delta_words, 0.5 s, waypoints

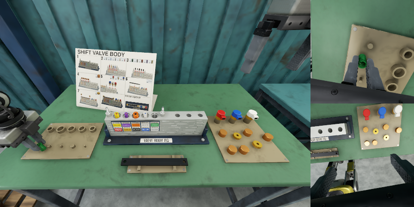R 263 108 263, 0 100 0, 99 0 14, 110. L -428 397 240, 0 100 0, 0 0 100, 16. Base. Head -8 40. Camera 441, 0 64 77, 100 0 0

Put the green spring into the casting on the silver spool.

R right 0 L right 31 up 37 away 7 close 16
